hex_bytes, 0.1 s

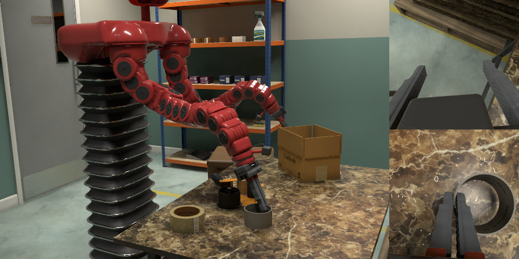R 193 483 1203, 36 90 -26, -59 1 -81, 5. L 444 435 1987, 58 82 1, 1 0 -100, 80. Camera 535, -1 20 98, 100 3 0

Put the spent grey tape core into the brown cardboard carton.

82A78A7168167EF7EBFEA800801800800800800000
